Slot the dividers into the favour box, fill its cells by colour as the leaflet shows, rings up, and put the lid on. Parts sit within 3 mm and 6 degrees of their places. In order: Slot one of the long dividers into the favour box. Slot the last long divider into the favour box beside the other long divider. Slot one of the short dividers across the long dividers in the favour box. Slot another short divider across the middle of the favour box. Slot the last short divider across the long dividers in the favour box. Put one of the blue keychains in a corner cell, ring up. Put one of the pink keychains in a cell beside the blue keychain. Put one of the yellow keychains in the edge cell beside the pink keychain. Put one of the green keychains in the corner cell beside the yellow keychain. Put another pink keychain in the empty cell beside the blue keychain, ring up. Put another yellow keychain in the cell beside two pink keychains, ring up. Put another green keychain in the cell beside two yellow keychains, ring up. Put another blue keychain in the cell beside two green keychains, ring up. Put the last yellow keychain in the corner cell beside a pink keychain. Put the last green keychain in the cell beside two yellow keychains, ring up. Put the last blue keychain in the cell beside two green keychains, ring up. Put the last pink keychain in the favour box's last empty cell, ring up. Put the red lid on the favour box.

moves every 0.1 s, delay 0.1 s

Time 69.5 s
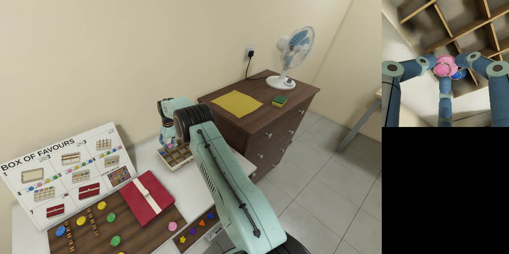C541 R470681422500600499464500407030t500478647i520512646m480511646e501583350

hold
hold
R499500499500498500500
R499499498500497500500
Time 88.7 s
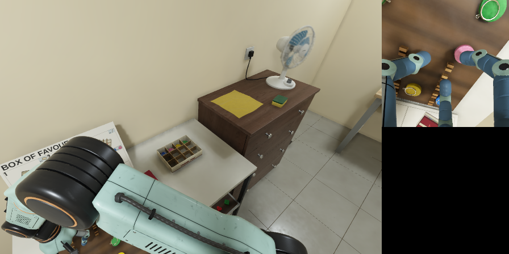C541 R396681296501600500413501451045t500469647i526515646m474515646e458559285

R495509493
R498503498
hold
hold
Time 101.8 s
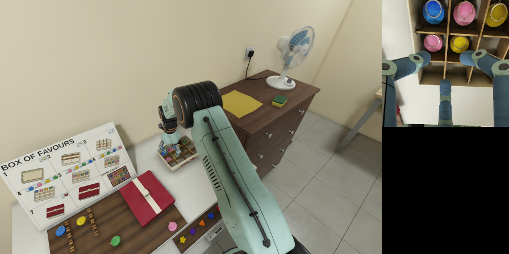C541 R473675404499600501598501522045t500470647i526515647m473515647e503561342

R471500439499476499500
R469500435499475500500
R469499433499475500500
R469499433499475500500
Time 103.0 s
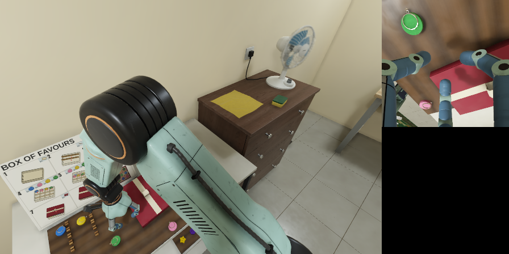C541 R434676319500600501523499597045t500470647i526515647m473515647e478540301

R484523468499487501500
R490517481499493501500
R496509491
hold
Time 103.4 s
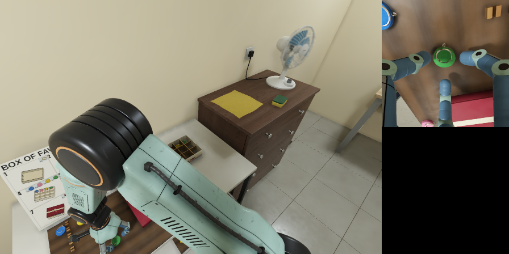C541 R428685307500600500507500600045t500470647i526515647m473515647e469546295

R500500500
R500500501500500500500
hold
hold
R500509500500499500500t500506500i496498500m505497500
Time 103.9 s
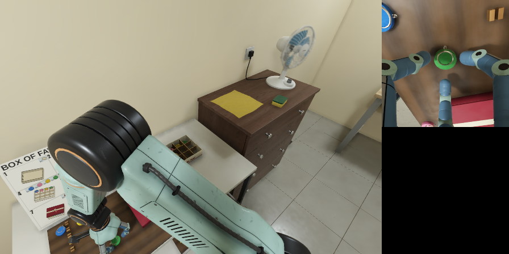C541 R428685307500600500507500600045t500470647i526515647m473515647e469547295

R499517500500498500500
R499513500500498500500t500506500i496498500m505497500
Rt500506500i496498500m505497500
Rt500506500i496498500m505497500
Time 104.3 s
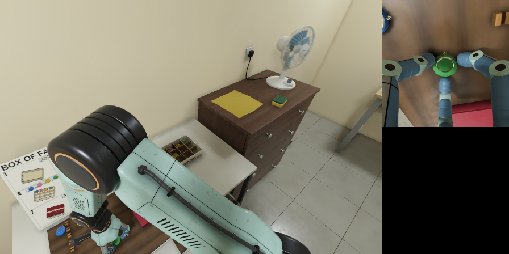C541 R428689307500600500504500600035t500475647i523513646m478513647e467550295

Rt500506500i496497500
Rt500501500i499499500m501499500
R499502500t500504498i495497498m505497498
R500495501t500505497i494496497m507496497
R501485503500501500500t500506497i493496497m508495497
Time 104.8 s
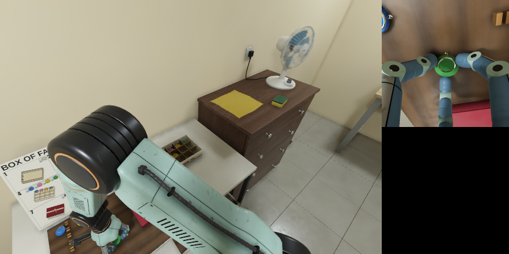C541 R428689307500600500504500600031t500479647i521512647m479512647e467550295

R506471513500505500500t500506498
R513464524500509500500
R521473540500514500500
R527487552500518500500
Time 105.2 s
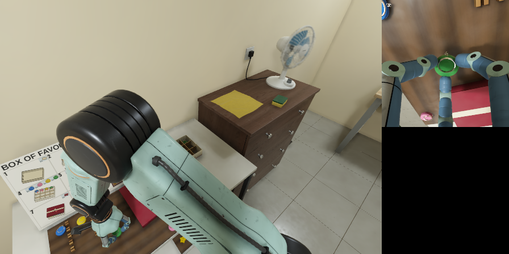C541 R432676315500600500514500599029t500479647i520512646m480512647e477540299

R532496560500522500500
R535499565500524500500
R536500567500524499500
R536500568501524499500
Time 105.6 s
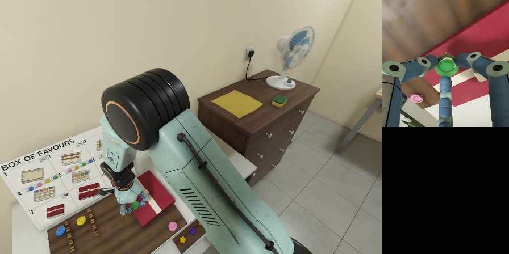C541 R444675337499600499541501591029t500480647i520512646m480512647e484540309

R535500568501524499500
R535501567501524499500
R535501567501524500500
R535501567501524500500
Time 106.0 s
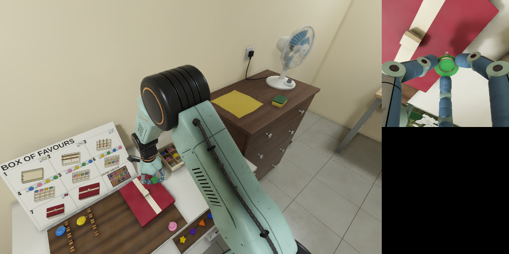C541 R459675367500600499571501570029t500480647i520512646m480512647e493545324

R535500567501524499500
R535500566501523499500
R534501565501523499500
R531502560501521500500
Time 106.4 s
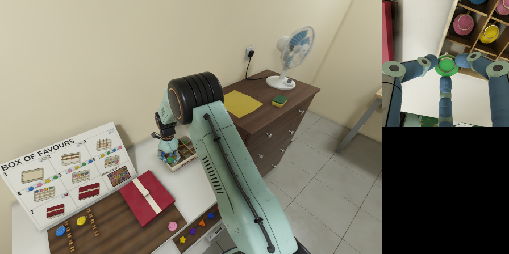C541 R475674396500600499591501541029t500480647i520512646m480512647e503554338

R525508548501517500500
R519514535501513500500
R511517520501507499500
R504516509501503499500
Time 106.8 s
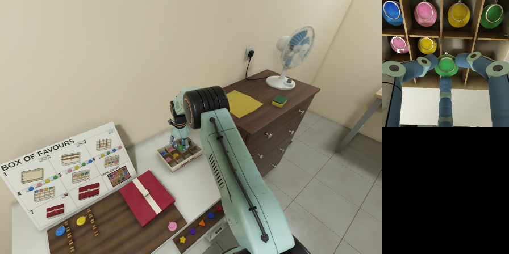C541 R486678417499600499599501515029t500480647i520512646m480512647e509569348

R500510503501501500500
hold
hold
R500500499
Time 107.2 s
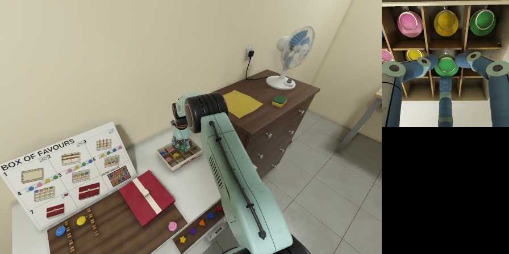C541 R488682420500600500599500512029t500480647i520512646m480512647e510573350

hold
hold
R499500500500501500500
R499501500500502500500
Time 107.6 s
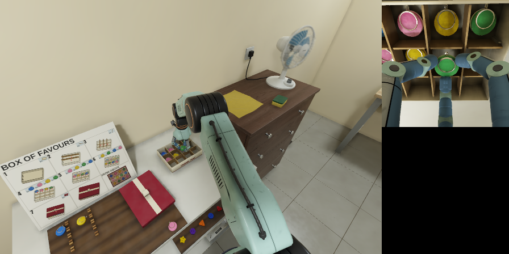C541 R488682420500600500599500512029t500480647i520512646m480512647e510573350

hold
hold
hold
Rt500502499i497498499m504498499
Rt500499500i499500500m501500500
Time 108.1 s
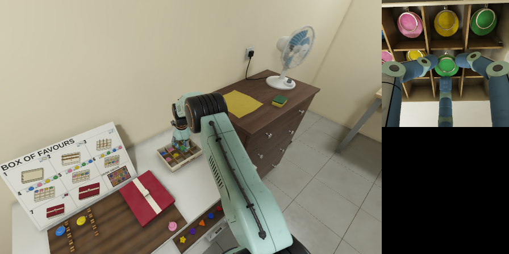C541 R487682420500600500599500511029t500480647i520512647m480512647e509573350

Rt500498500i502501500m498501500
Rt500496500i504502500m496502500
Rt500491500i507504500m493504500
Rm495503500
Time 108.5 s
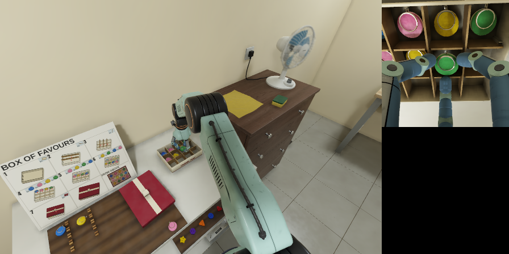C541 R487682420500600500599500511035t500476647i523513647m477513647e509573350

Ri503501500
hold
hold
Ri499500500
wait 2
R499491498
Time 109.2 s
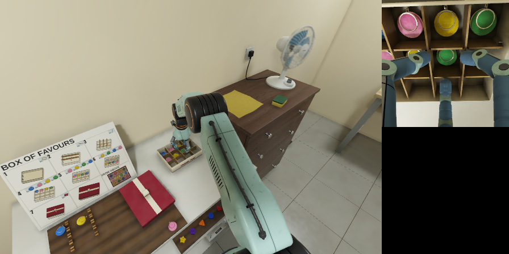C541 R487682420500600500599500511046t500469647i527515647m473516647e509573350

R498483495500498500500
R493481485500494500500
R487485473500489500500
R480491458500483500500
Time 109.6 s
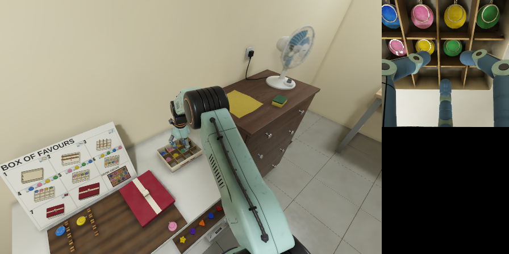C541 R485676415500600500599500517046t500469647i526516647m473516647e509567347

R475496446500478500500
R470499437499474500500
R468500433499472500500
R468500432499471500500
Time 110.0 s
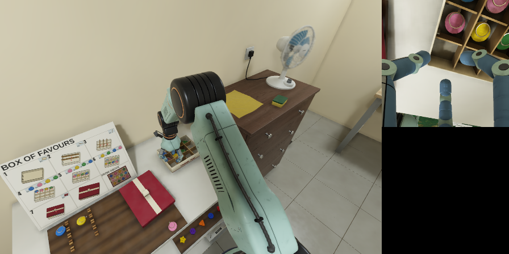C541 R474674391500600500587500549046t500469647i526516647m473516647e503553337

R468499432499472500500
R469500432499472500500
R468500431499471500500
R468500432499472500500
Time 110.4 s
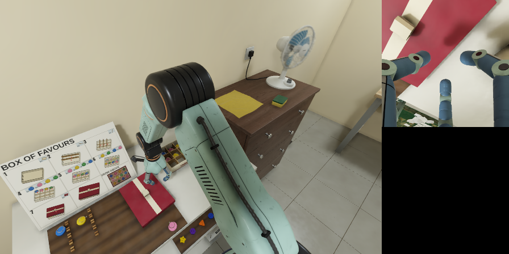C541 R458674357500600501554500584046t500469647i526516647m473516647e492541319

R468500433499472500500
R468500432499472500500
R468500431499472500500
R467500432499472500500
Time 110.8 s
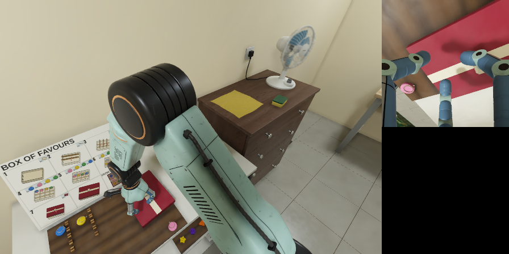C541 R446674331500600501520499598046t500469647i526516647m473516647e485538308

R467501432499472500500
R467502433499472500500
R469505435499473500500
R472515442499477501500
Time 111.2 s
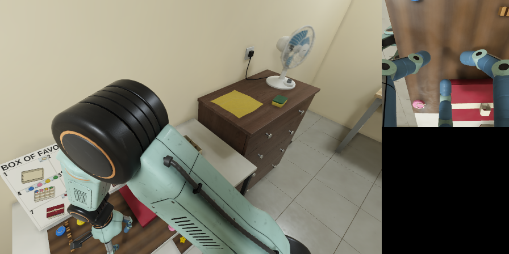C541 R433675302501600501477499597046t500469647i526516647m473516647e476538292

R477524452498481501500
R483524467499486500500
R489519480499491500500
R495510491
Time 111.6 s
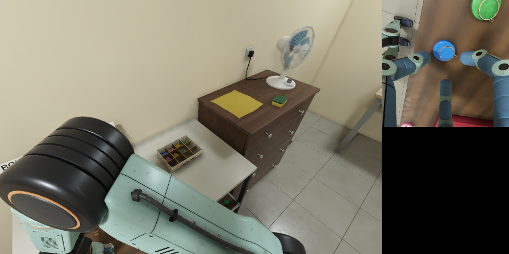C541 R424683283501600501453500588046t500469647i526516647m473516647e467544281

R499503498
hold
hold
R500509500500499500500t500506500i495497500m506496500
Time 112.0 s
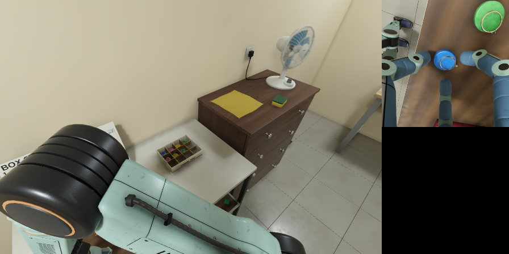C541 R423685282500600500452500588046t500469647i526516647m473516647e465547280

R501516499
R501513500500499500500t500506500
R500504500t500506500i495497500m506496499
Rt500506500m505497500
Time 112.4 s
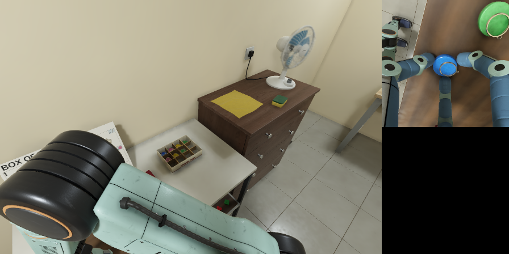C541 R423689282500600500450500587035t500475647i522513647m478512647e463549280

Rt500506500i495497500m505497500
Rt500503499i497498499m503499499
R500502500t500505497i494496497m507496497
R500496501
R501486503i494496497
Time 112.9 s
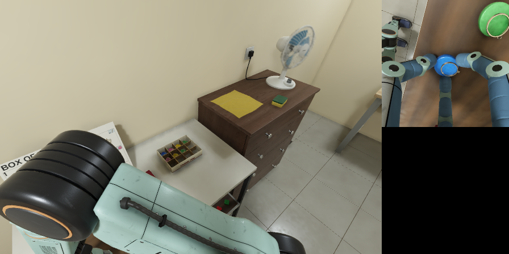C541 R423689282500600500450500587030t500478647i521512647m480512647e463549280

R506473511
R511467521
R518474534500499500500
R523486545500498500500
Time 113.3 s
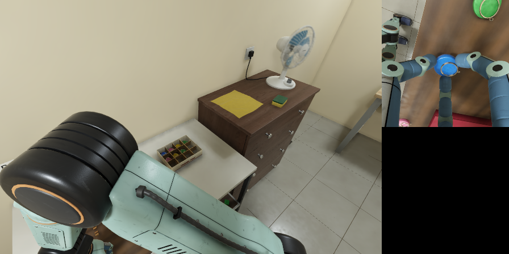C541 R426679287500600500450500587030t500478647i520512646m480511647e469542282

R528494555
R531498560500499499500
R533500564500498499500
R533501564
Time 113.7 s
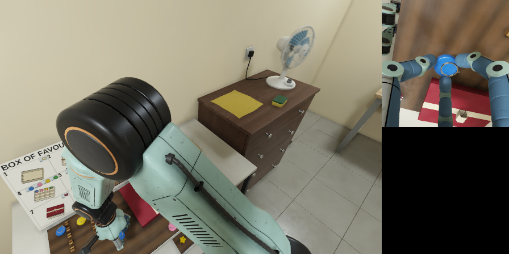C541 R437675309500600499448500586030t500478647i520512646m480511647e478537295

R533500564501498500500
R533500563501498500500
R533501563501498499500
R532501564501498499500
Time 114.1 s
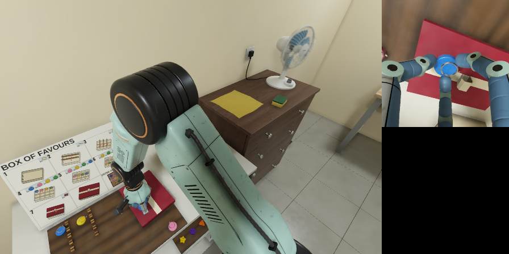C541 R452675337499600499446500584030t500478647i520512646m480511647e487538310

R532500564501498500500
R533500564
R533500564501498499500
R532501564
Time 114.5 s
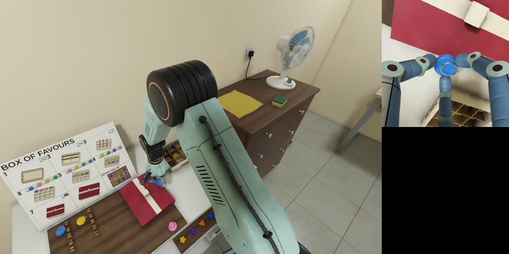C541 R466675365499600499444500583030t500478647i520512646m480511647e496542324

R532501564501498500500
R532501563501498500500
R533501564
R532501563501499499500
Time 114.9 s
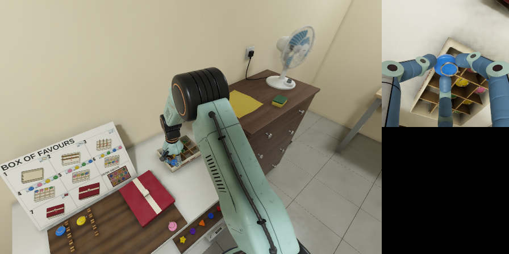C541 R480675392500600499441500581030t500478647i520512646m480511647e505551336

R530500560501498500500
R527501554501498500500
R523504544
R516508531
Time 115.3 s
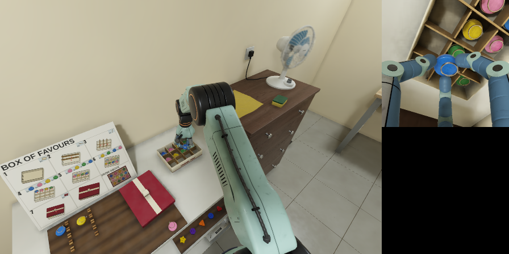C541 R493675418500600499439500579030t500478647i520512646m480511647e513566348

R508511518
R503512507
R501508502501499500500
hold
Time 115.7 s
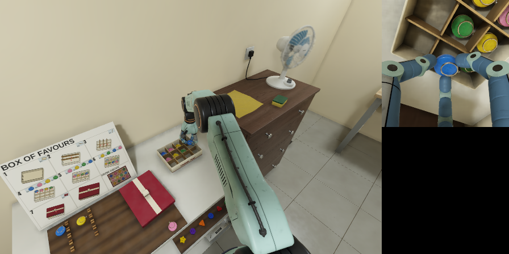C541 R498679427500600500439500579030t500478646i520512646m480511647e516576353

hold
hold
Rt500502499i497498499m504498498
Rt500499500i499500500m501500500
Rt500498500i502501500m498501500
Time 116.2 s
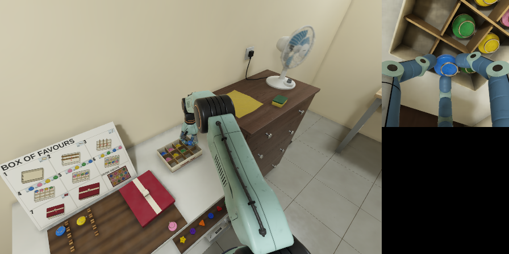C541 R498680427500600500438500579030t500478647i520512646m480511647e516576353

Rt500496500i504502500m496502500
Rt500493500i507504500m493504500
Ri505503500
Rm496502500
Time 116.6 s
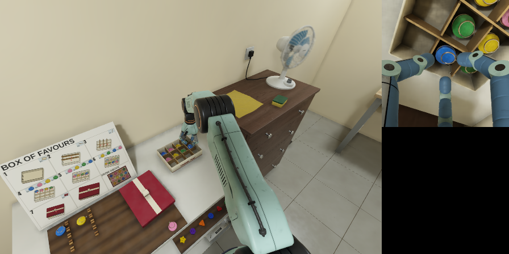C541 R498680427500600500438500579038t500474647i524514647m477513647e516576353

hold
hold
hold
R499494499t500503499i497498499m504498498
R496489496t500505499i494496498m507496498
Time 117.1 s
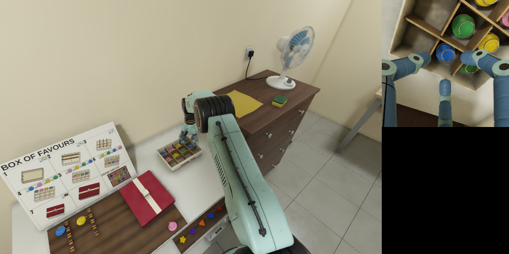C541 R498679427500600500438500579045t500470647i527515647m474515647e516576352

R488490489500498500500t500502499i497498499m503498499
R478496480499496500500t500499501i500500501m499501501
R465499469500494500500t500498501
R455500460500493500500
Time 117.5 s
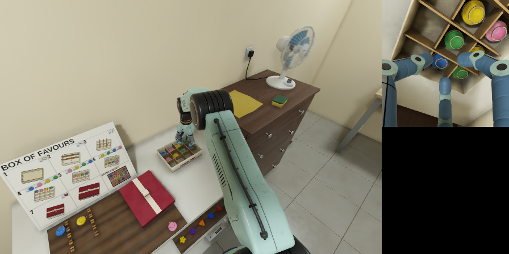C541 R491677421500600500435500576039t500472646i524514646m476513646e513571350

R449500453500492500500
R446500450499491500500
R445500450499490500500
R445500450499491500500
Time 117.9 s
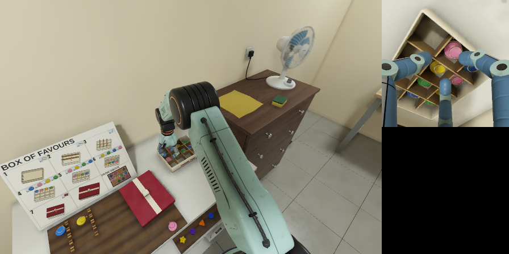C541 R469677401500600500426500567042t500471647i525514647m475514647e501561341

R445499450500491500500
R445500450500491500500
R444500449499491500500
R445500450499491501500
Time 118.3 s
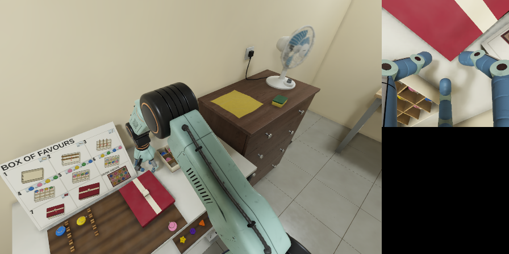C541 R445677379501600501418500557042t500471647i525514647m475514647e488557330

R445500450499490501500
R446500450499491500500
R444500449500491500500
R444500450500491501500
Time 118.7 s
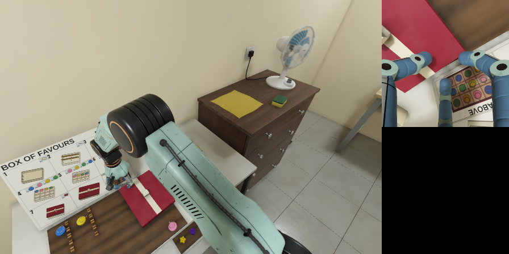C541 R418676354501600500410501543042t500471647i525514647m475514647e472559315

R445501450499491501500
R447502451499491501500
R453510457500492500500
R462519465500493500500
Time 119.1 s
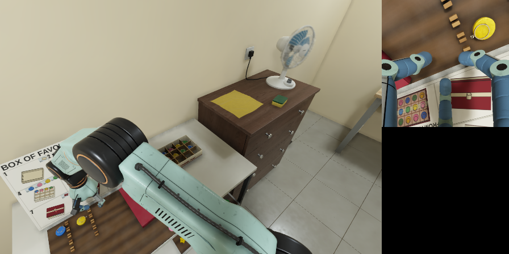C541 R397677335501600500405501532042t500471647i525514647m475514647e463564306

R473520475500495501500
R484516485
R493509494499499501500
hold
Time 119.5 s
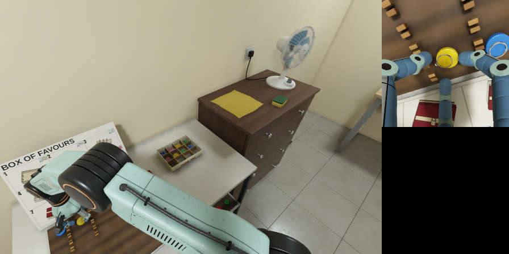C541 R387685325501600500404501526042t500471647i525514647m475514647e455575300

R500500501
hold
R500501500500499500500t500506500i495497500m505497500
R500508499500496500500
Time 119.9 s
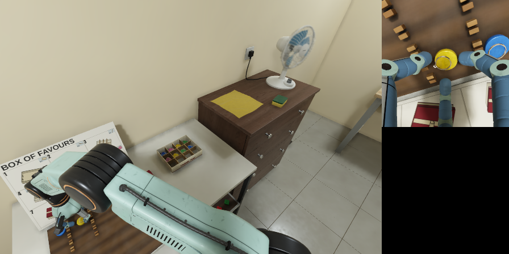C541 R387685325500600500403500526042t500471647i525514647m475514647e455576300

R500514499500494500500t500506500i495497500
R500511499t500506500i495497500m505497500
Rt500503500i497499500m505497500
Rt500504498i495498498m505498498
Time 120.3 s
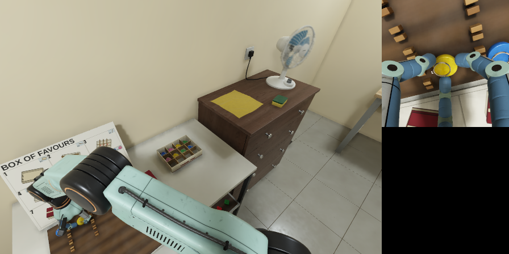C541 R386689325500600500402500520031t500477647i520511647m479512647e454578300

Rt500505498i493496497m507497497
hold
R501501500t500504498m506497497
R501495501500499500500
R502487502
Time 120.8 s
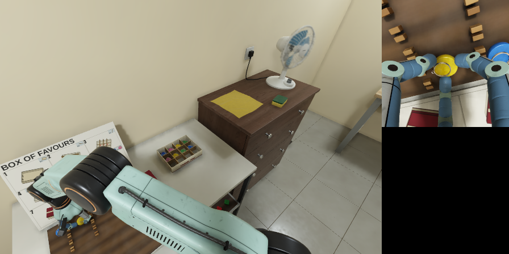C541 R387689325500600500402500520029t500478647i520511647m480512647e454578300

R509476507500496500500
R518471513500492500500
R529478523500487500500
R538490530500483499500
